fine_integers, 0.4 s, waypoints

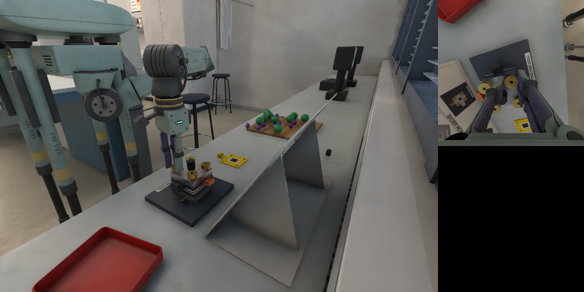R 578 -30 113, 0 0 -100, -95 31 0, 24. Base. Camera 953 -372 386, -52 75 -42, 82 57 -1
57818,-2995,11268,-18441,25427,-15,2433,0,0,0

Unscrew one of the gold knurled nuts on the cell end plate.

57769,-2940,11298,-28125,13985,-12,2148,-19,-24,0
